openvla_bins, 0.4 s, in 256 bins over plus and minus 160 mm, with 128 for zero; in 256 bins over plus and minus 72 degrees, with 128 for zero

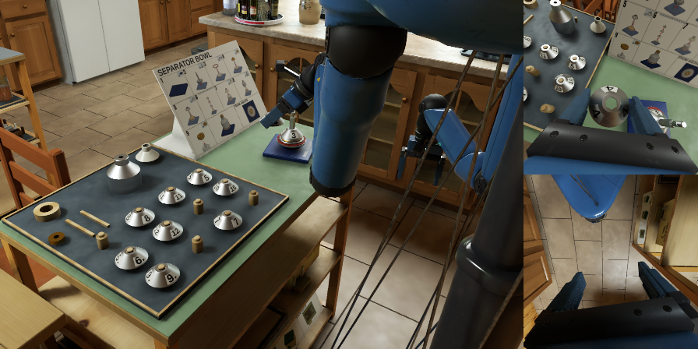R 473 7 1338, -2 86 51, -93 -20 31, 94. L 28 -161 1244, -63 50 59, 37 -47 80, 70. Base. Camera 1579, 2 -85 -53

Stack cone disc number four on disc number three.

128 128 128 128 128 128 255 162 95 189 128 133 131 170 128 128 128
